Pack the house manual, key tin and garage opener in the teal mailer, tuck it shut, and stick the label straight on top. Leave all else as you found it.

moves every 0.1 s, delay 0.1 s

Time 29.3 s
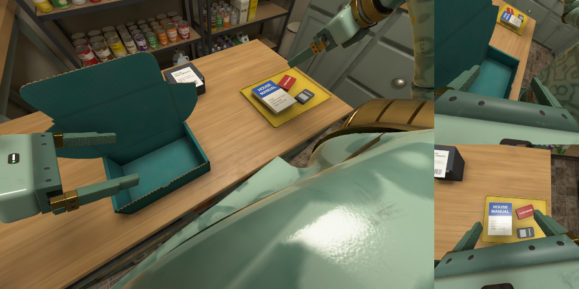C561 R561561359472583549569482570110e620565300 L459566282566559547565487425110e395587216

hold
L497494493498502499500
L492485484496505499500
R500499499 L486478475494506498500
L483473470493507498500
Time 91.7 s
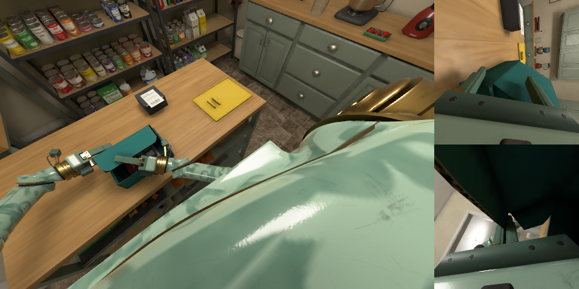C561 R415616304406465503468588536002e533615283 L393641321559537571554416500086e392581229

R498508503497501499514 L501500500
R499513502493501494500
R499518502489501490528 L501501500500501500500
R499516501487501489500
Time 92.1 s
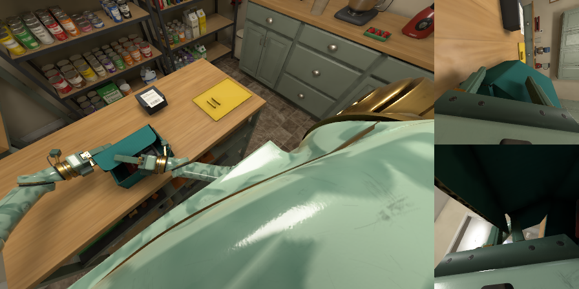C561 R415620305405469505473591531030e533615283 L393641321559537571554416499086e392581230

R499515501485501487509 L501500500501500501500
R498513502486500486500 L501500499502501502500
R499511502486500486500 L501501499502501502500
R499510501486500487500 L501501499502501503500
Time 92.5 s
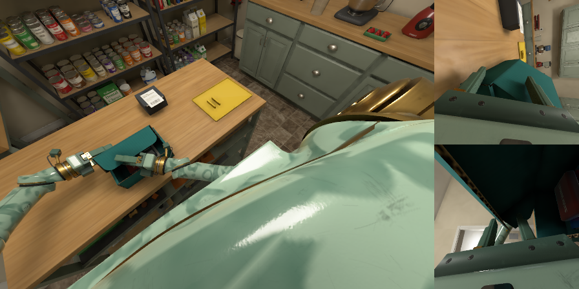C561 R414624305401488510489599512041e537616284 L393641321559537571556417496086e392582230

R500509500486500487506 L501501498503502503500
R502507498486500486500 L501501498503502503500
R503506497486500486500 L501501498502502503500
R504506496486500487500 L502502497502502503500
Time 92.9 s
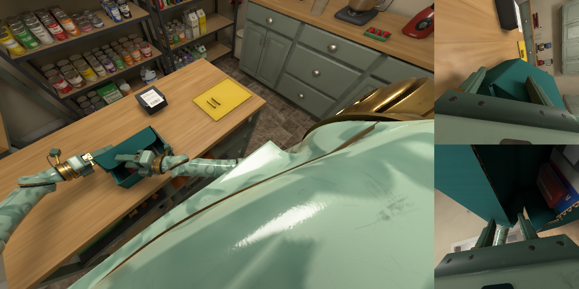C561 R415627304401509511508599490048e541615290 L394642321559537572560420492086e392582229

R505507495486500487506 L502502497502502503500
R506509494486500487500 L502502497503502504500
R507511492486500487504 L502503497503502505500
R508511492487500486500 L501503496503503505500
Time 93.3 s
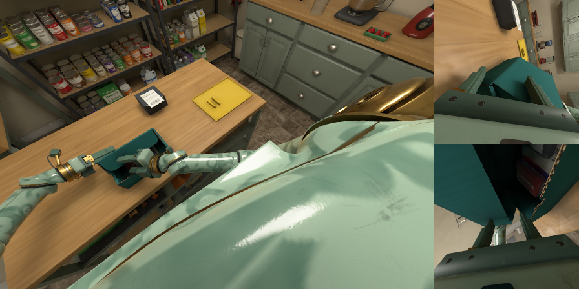C561 R417630302404528507525592470058e542613298 L394642320559537572563423488086e392582228

R508511492486500486504 L502503496504504506500
R507511493486500487500 L502503496505504507500
R506511493486499487500e495497509 L502504495505504508500
R506513494487499488500e494497507 L502504494506505508500
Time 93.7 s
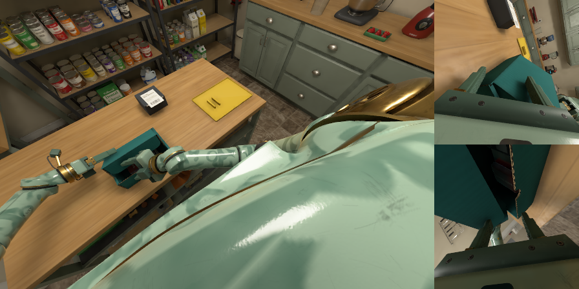C561 R421634297411546499541578453062e542612302 L395643319559537572568430480086e392583226

R505514495489500490500e495497506 L502505494506505508500
R504515496493501493500 L502505494506505509500
R503516497497501496500 L502505494506505509500
R502514498499500498500 L502505493506505508500
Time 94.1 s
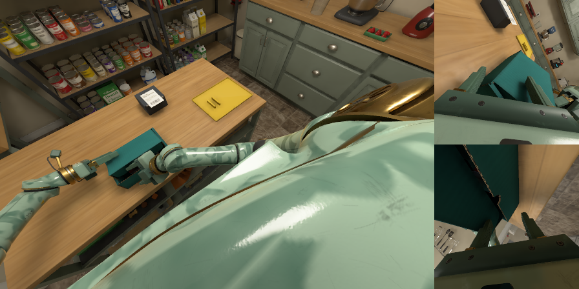C561 R424641294418556492550565443062e541611304 L396644318559537572575441469086e392584224

R502511497 L502506494505505508500
R502505493 L502506495504504507500
R503498489 L502506495504504507500
R505492488 L502508494505504508500
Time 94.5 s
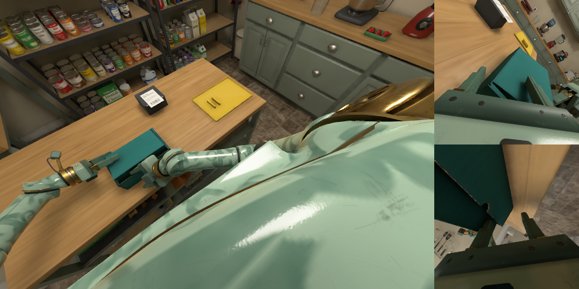C561 R425644291418557491551564443061e542612301 L396644317559536572577450461086e392585223

R508488491 L502510494505505510500
R511483496 L502510494506505510500
R512479499 L501507496507505510500
R512477503 L500506496506504509500
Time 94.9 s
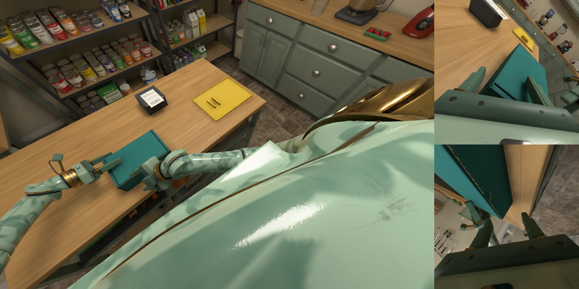C561 R429638289418557491551564443062e545612301 L397646315560536571580462453086e393586223

R512476505 L500506496504503508500
R509481505
R505487504 L500507496
R502494503 L498501498
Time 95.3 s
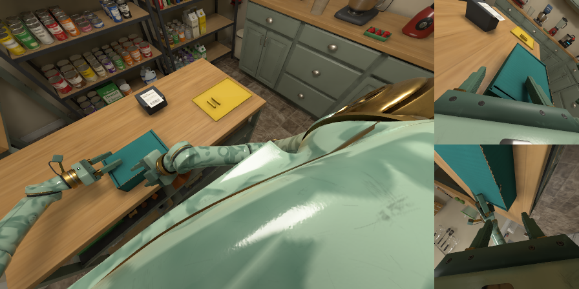C561 R434629291418557491551565443062e549611304 L397646315560535572580469449086e393586222

R500497501 L495493501
L494484504
L496481505
L498487503
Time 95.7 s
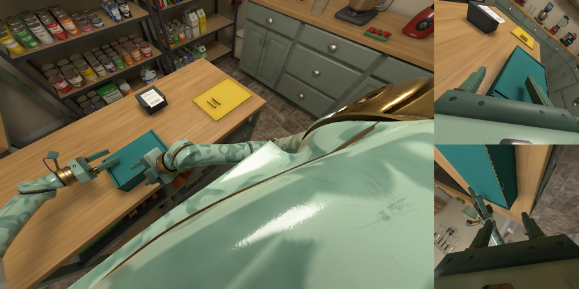C561 R434628292418557491551564443062e550611305 L395641317559537571581471449086e390583221

hold
hold
hold
L495486495
L491473490
